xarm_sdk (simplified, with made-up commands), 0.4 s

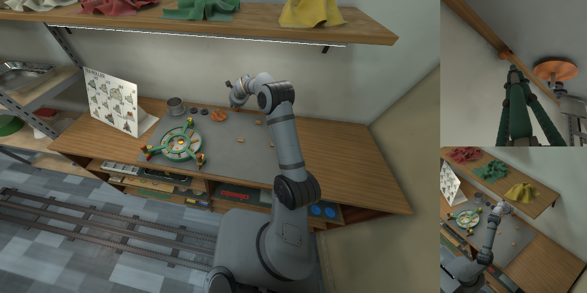R 786 236 72, 56 18 -81, -82 -2 -57, 12. Base. Camera 11 182 675, 58 11 -81, 18 -98 0
arm.set_servo_cartesian([785.6, 236.2, 71.7, -145.1, 7.9, -83.5])
arm.set_gripper_position(79)
base.move(0.0, 0.0, 0.0)

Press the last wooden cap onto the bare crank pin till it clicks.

arm.set_servo_cartesian([781.4, 231.2, 72.5, -145.2, -5.0, -72.4])
arm.set_gripper_position(258)
